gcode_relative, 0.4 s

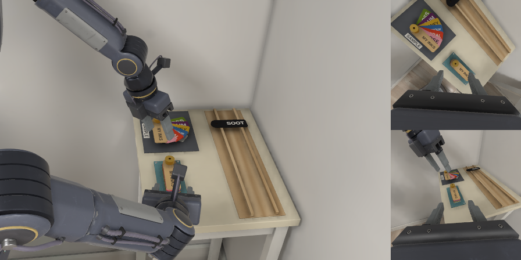R 506 172 130, -2 90 -45, 100 2 0, 60. L 452 362 142, 31 13 -94, 78 -60 18, 60. Base. Camera 525 -519 825, 1 80 -61, 99 6 10

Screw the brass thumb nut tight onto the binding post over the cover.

M2
